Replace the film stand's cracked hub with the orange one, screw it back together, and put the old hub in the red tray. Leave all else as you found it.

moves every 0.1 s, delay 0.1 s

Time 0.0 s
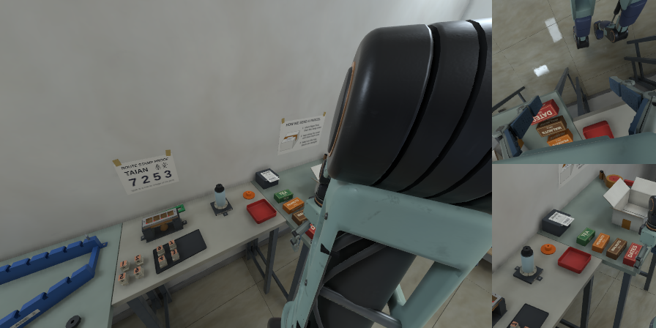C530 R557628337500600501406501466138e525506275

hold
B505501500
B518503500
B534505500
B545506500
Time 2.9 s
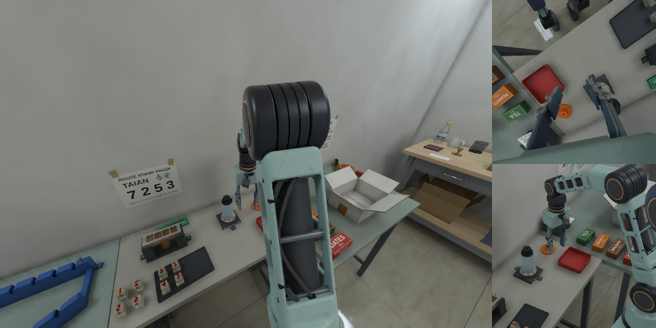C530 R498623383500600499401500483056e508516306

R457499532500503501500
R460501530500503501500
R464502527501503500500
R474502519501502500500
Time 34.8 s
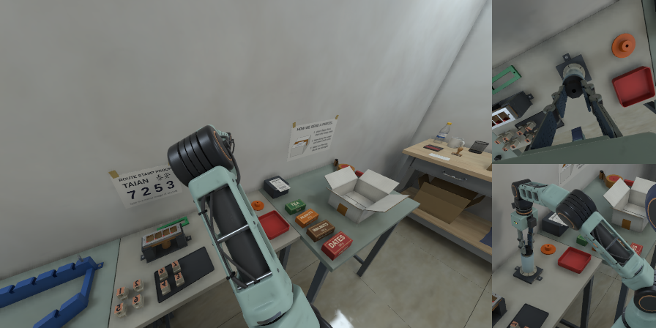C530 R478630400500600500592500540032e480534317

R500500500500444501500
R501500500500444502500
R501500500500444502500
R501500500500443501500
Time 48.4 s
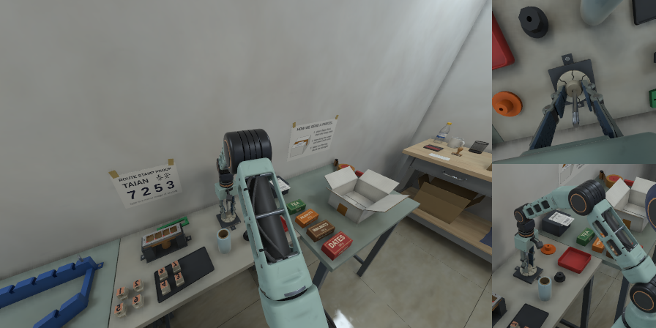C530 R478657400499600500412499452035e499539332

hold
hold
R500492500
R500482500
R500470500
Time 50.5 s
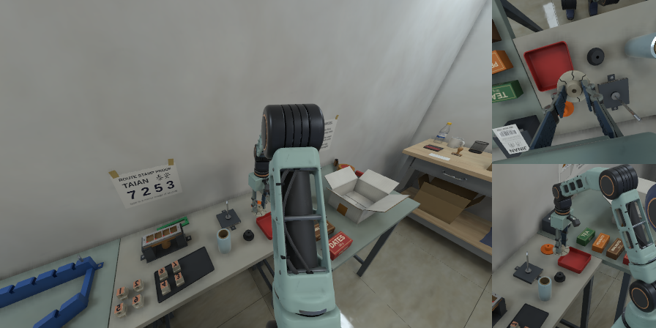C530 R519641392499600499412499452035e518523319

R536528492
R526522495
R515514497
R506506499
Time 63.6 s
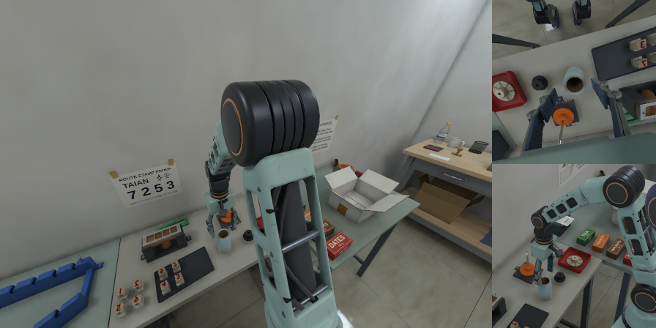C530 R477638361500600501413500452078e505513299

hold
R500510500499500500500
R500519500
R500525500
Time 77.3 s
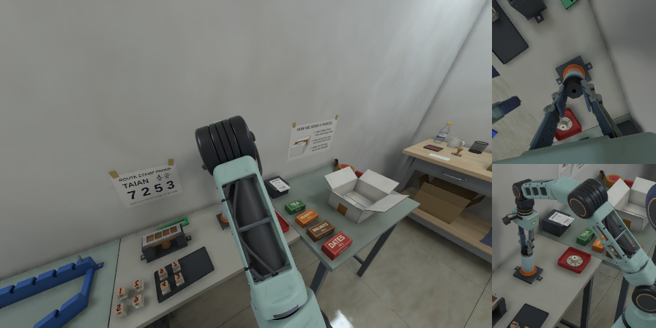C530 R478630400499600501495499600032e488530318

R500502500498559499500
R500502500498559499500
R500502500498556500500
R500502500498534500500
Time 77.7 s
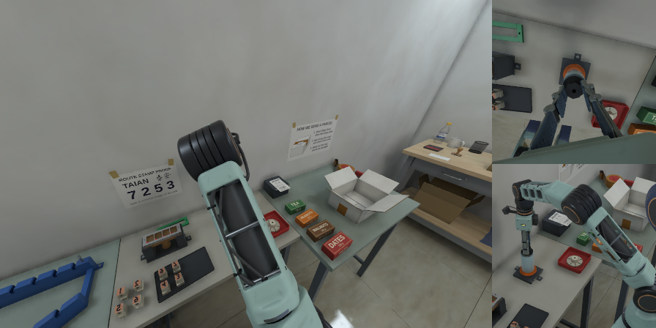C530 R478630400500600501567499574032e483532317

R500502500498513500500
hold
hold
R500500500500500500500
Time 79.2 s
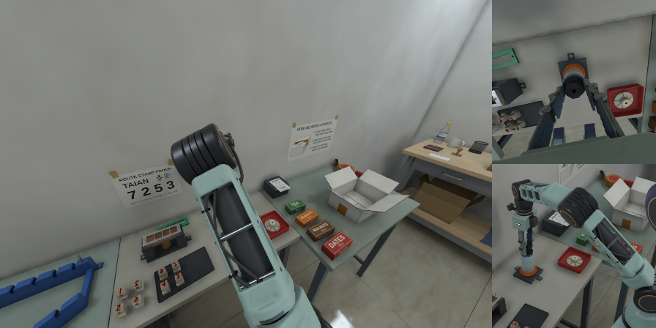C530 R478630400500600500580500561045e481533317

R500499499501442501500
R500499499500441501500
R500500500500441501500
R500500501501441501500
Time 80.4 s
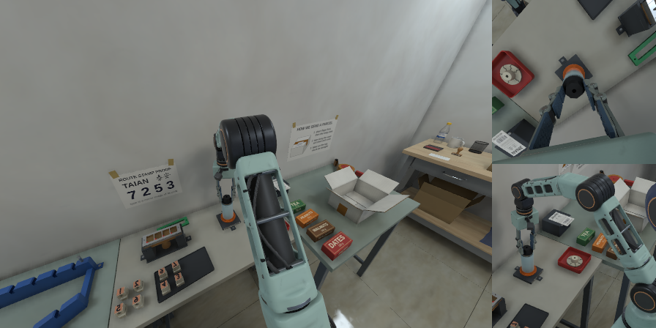C530 R478630400500600500402500483045e500529322

R500500500500442501500
R500500500500442501500
R500500499501441501500
R500500500501440501500
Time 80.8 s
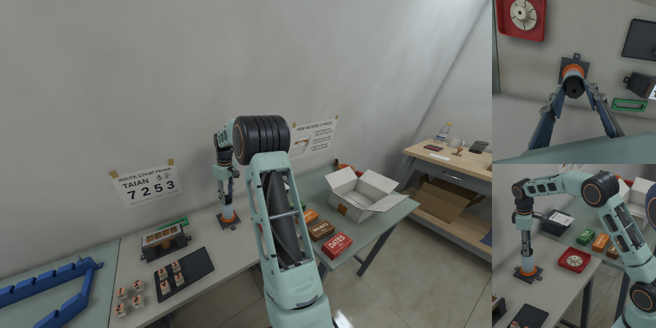C530 R478630400500600500462500408044e507529325

R500500500501441501500
R501500500500442501500
R501500500500442501500
R500500500501441501500
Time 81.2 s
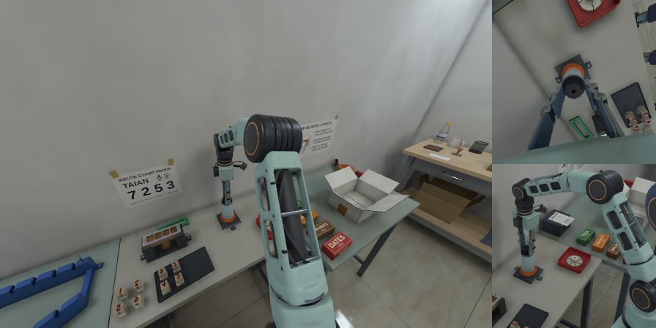C530 R478630400500600500538500408044e512530327

R500500500501441501500
R500500500501441501500
R500500500501442501500
R500500500501450501500
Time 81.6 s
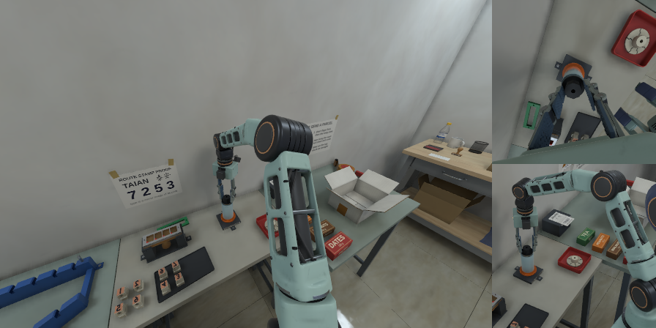C530 R478630400500600500596500472044e518531329

R500500500500461501500
R501500500500466500500
R501500500501472500460e513506505
R500500499500485501460
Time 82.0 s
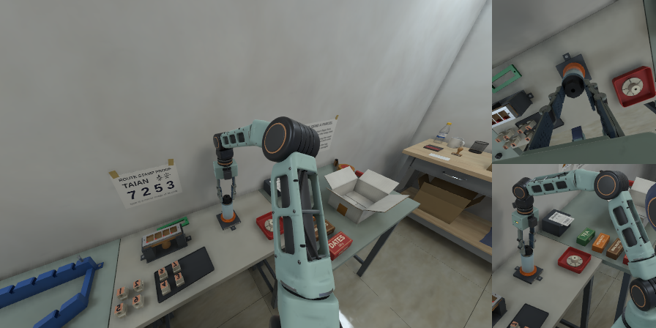C530 R478630400500600500593500537045e522533331

R501500500500495500460
R499500500500499500463
R501500501500501500500
hold
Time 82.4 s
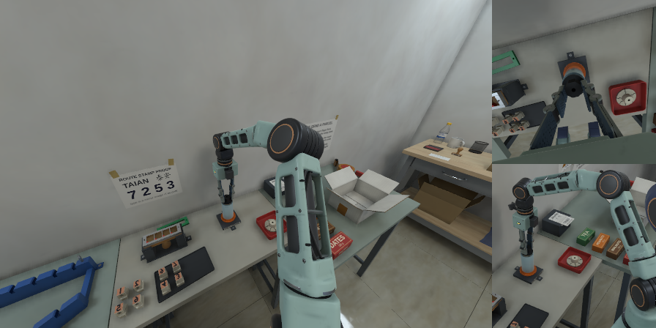C530 R478630400500600500586500551033e525535332

R501500501500508500500
R501500501500530499500
R501500501499551499500
R501500501499559499500
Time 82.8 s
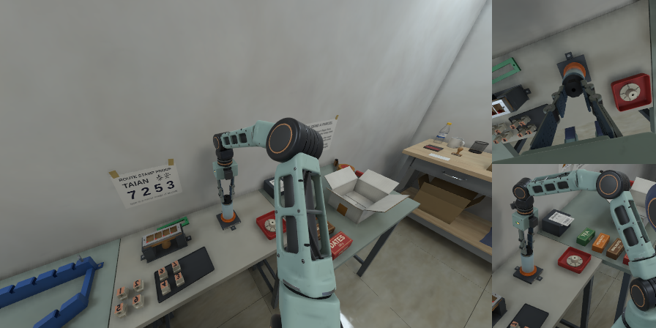C530 R477630400499600500597501523032e523533331

R501500501499560498500
R501500501499561498500
R502500501499560498500
R502501501498560498500
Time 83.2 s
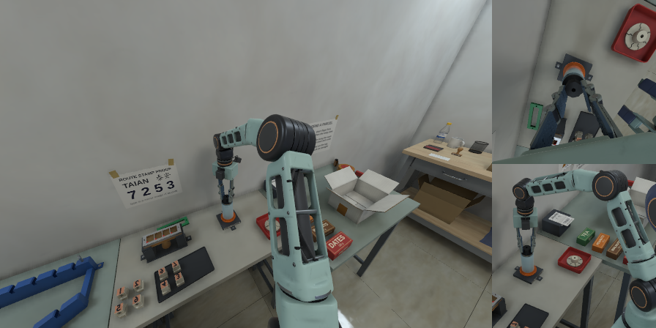C530 R477630400499600501579501439032e516530328

R502501501498561498500
R503501501498561498500
R503501500498560498500
R503501500498560498500
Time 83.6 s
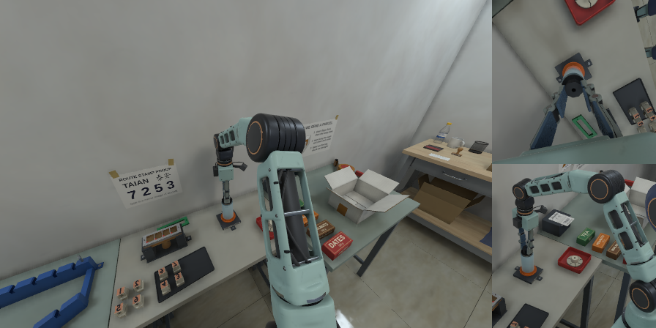C530 R477630400498600501512501401032e512529326

R503501500497560498500
R502501499497560499500
R502501499497560499500
R502501498498559499500
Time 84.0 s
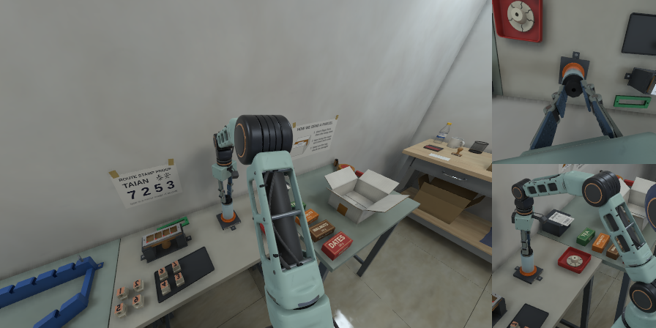C530 R477630401499600501430501429032e506528324

R502501498498560499500
R501501498498560500500
R501501498498561500500
R500501498498560499500
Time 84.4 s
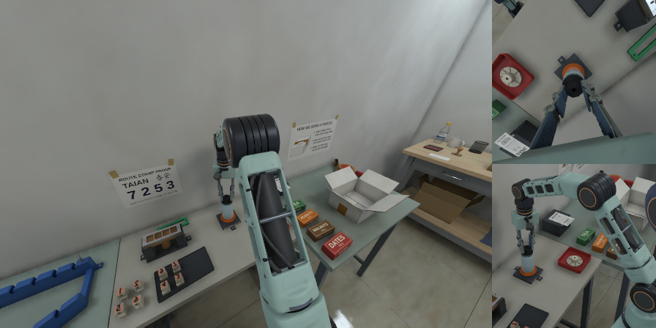C530 R478630401500600501401499510032e500528322

R500501498498561499500
R499501498498560500500
R499501498498560499500
R498501499498560499500
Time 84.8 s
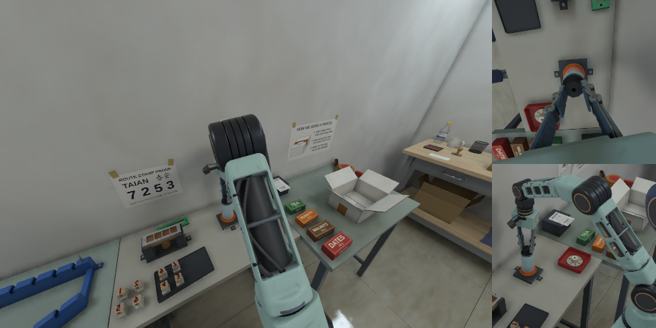C530 R478630400499600501446499584032e494529320

R498501499498559499500
R498501500498558499500
R498501500498558499500
R498501500499559500500
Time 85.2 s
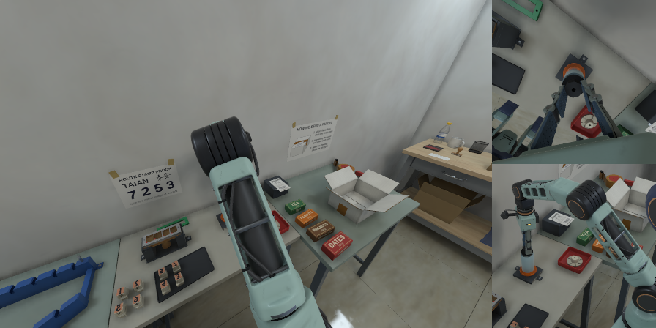C530 R478630400500600501533499594032e487531319

R498501501499552500500
R498501501499530500500
hold
hold
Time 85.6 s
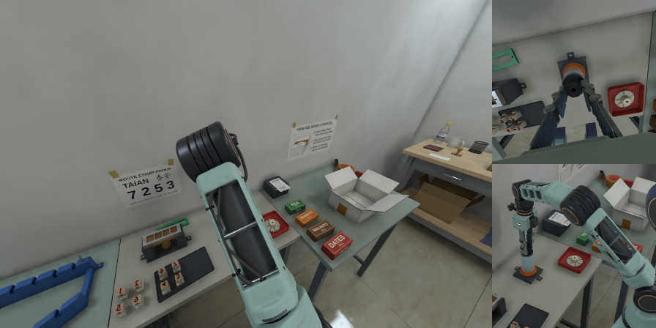C530 R478630400500600500586500551032e482533318

R500500500500500500500
hold
hold
hold
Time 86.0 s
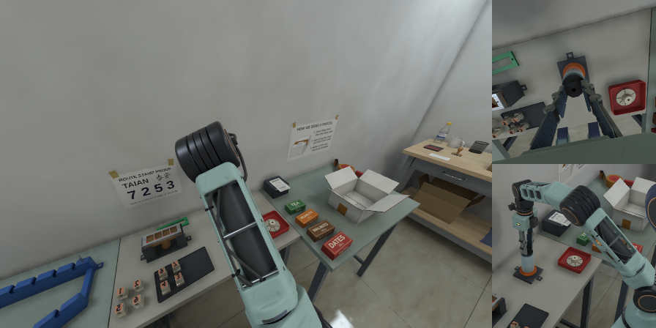C530 R478630400500600500587500549032e482533317

hold
R500500501500500500512
hold
R500500500
hold
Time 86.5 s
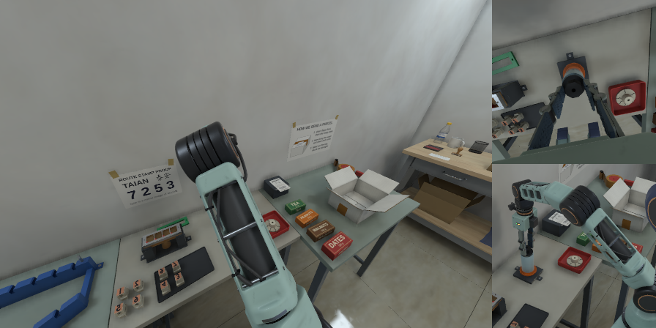C530 R478630400500600500587500549045e482533317

R499500500500486500500
R499501501500462501500
R500501501500446501500
R500500501500442501500
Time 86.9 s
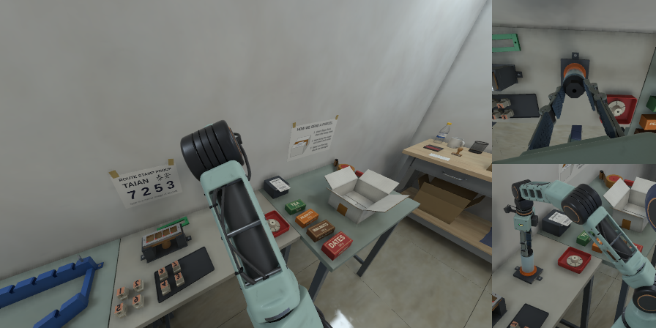C530 R478631400500600500553500585044e486532319

R500500500500442501500
R500500500501441501500
R500500500501441501500
R500500500500441500500
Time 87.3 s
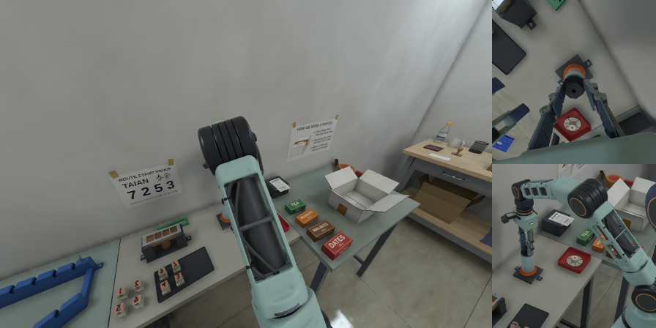C530 R478630400500600500478500598044e491530320

R500500500500441500500
R501500500500441501500
R501500500500442501500
R500500500501442501500
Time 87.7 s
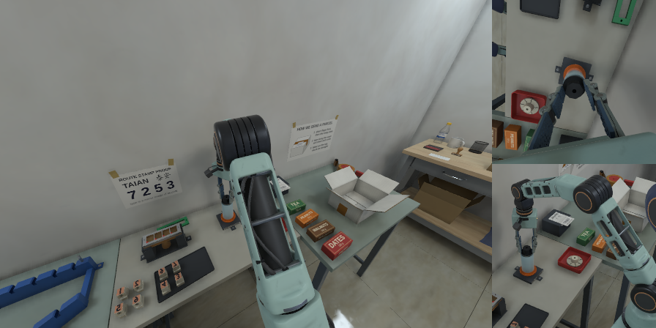C530 R478631400500600500410500544045e497529322

R500500500501440501500
R501500500500441501500
R500500500500441501500
R500500500500441501500
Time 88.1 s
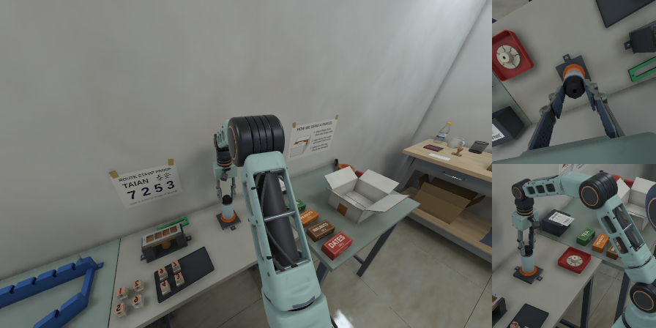C530 R478631400500600500409500458045e503529323

R500500500500441501500
R500500500501442501500
R500500500501442501500
R500499500501441501500
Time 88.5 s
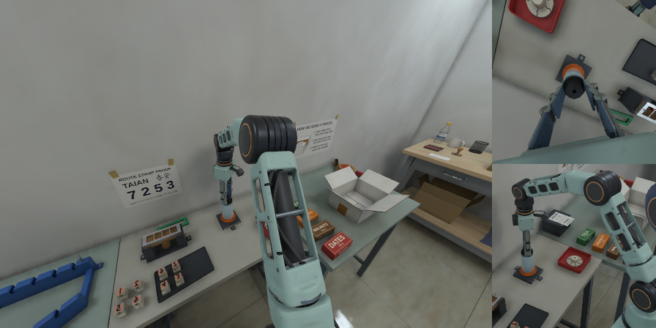C530 R478630400500600500488500401044e510529326

R500500500501441501500
R500500500501441501500
R501500500500441501500
R501500500500441501500
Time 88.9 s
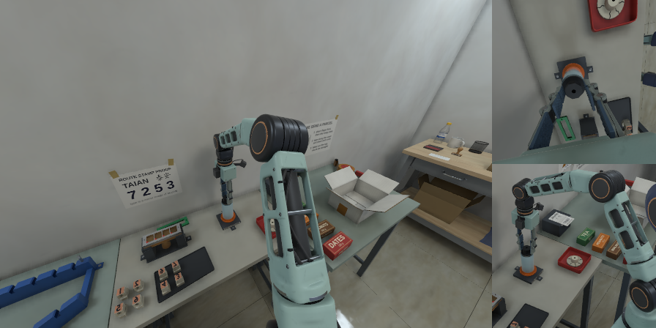C530 R478630400499600500562500421044e515530328

R500500500501441501500
R500500499501441501500
R500501499501442501500
R500500500501442501500
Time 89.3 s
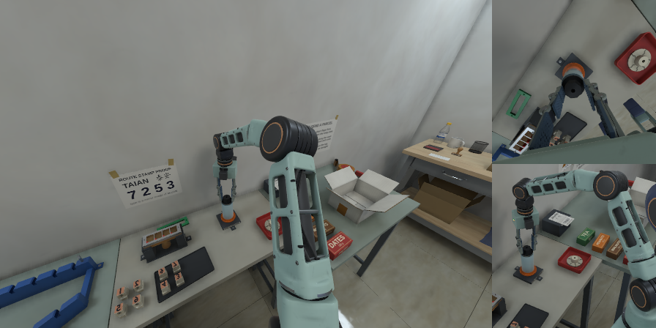C530 R478631400500600500599500510045e522533331

R500500500501454501460
R501500501500479500460
R500500500500495500460
R500499500500500500465
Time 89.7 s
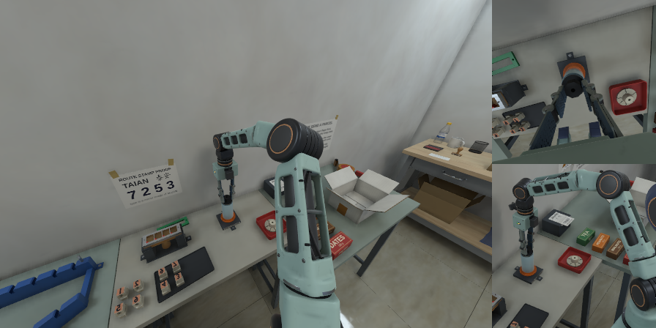C530 R477631400500600500587500550033e525535332

R501499501
hold
R501500501500514500500
R501500501500537499500
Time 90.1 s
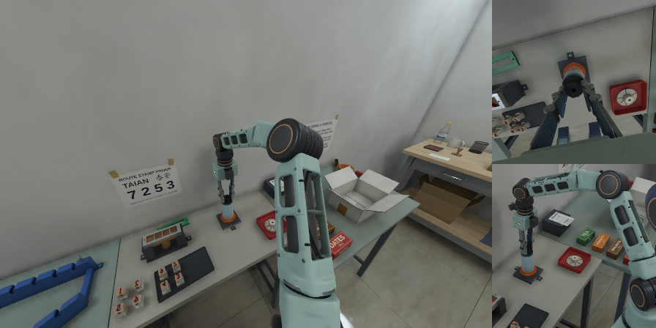C530 R477631400500600500588501548032e525535332

R501500501499554499500
R501500501499560499500
R501500501499561498500
R502500501499560498500
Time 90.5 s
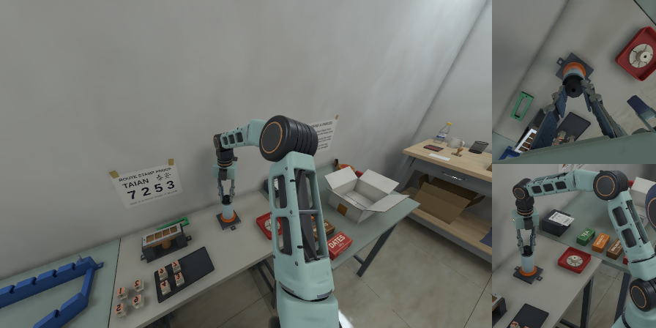C530 R477631400499600500592501461032e519531329

R502500501498559498500
R502500501498560498500
R502500501498560498500
R502501500498561498500
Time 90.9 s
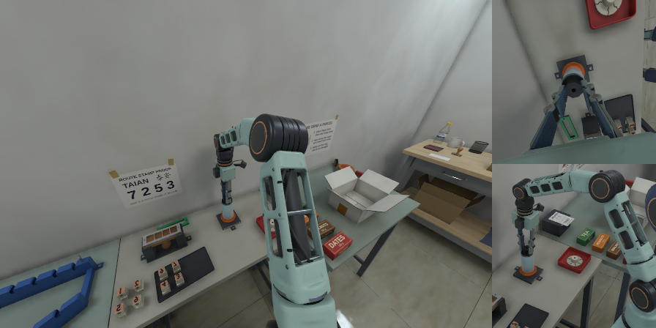C530 R477631400498600500538501408032e514530327

R502501500498560498500
R502501500498560498500
R502501500497561498500
R502501499497561499500
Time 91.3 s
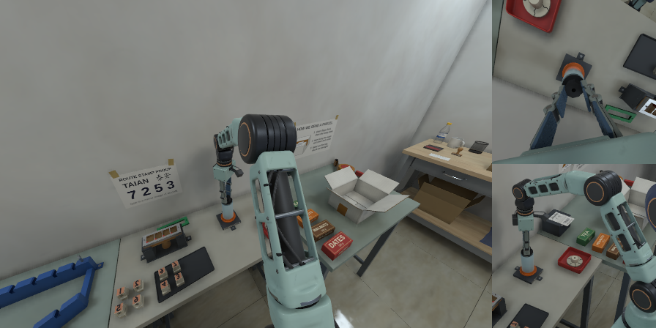C530 R477630401499600501442501419032e507529324

R502501499498560499500
R502501499498560499500
R501501498498560499500
R501501498498561499500
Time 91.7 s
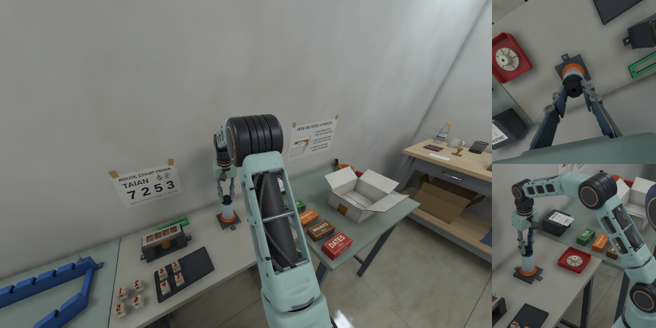C530 R478631401500600501401500484032e502529323

R500501498498560499500
R500501498498560499500
R500501498498560500500
R499501499498559499500
